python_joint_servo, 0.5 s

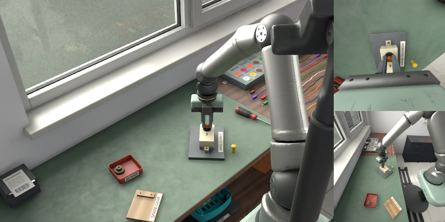R joints 39 35 24 108 -22 42 44, 504 -171 80, 0 -1 -100, -73 -69 0, 13. Torso joints 406. Base. Camera -283 645 1026, 62 -49 -61, -66 -75 -6
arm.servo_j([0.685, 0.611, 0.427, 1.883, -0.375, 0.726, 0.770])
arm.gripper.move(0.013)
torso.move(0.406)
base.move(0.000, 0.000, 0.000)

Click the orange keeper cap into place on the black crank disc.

arm.servo_j([0.670, 0.647, 0.409, 1.883, -0.389, 0.694, 0.782])
arm.gripper.move(0.000)
torso.move(0.405)
